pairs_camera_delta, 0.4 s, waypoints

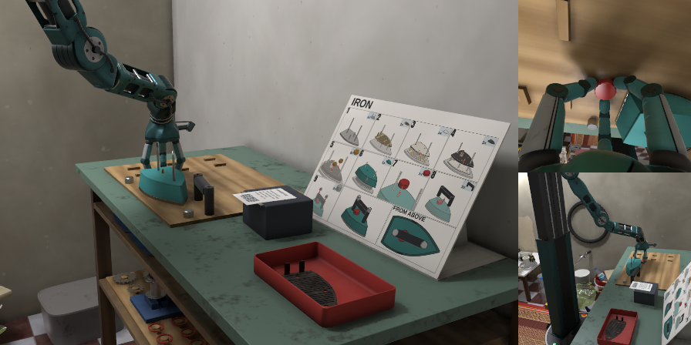R -259 3 1555, -1 96 26, 18 26 -95, 32, tips 0 -23 153, 22 12 153, -22 13 153. Base. Camera 440, 1 -96 -26

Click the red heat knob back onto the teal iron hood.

position x=-1 y=-3 z=-2 rotation rx=-0.2 ry=-0.1 rz=+0.1 grip=-18 thumb thumb_x=+0 thumb_y=+25 thumb_z=-14 index index_x=-32 index_y=-18 index_z=-21 middle middle_x=+32 middle_y=-18 middle_z=-21 | base forward=+0 left=+0 turn_left=+0.0
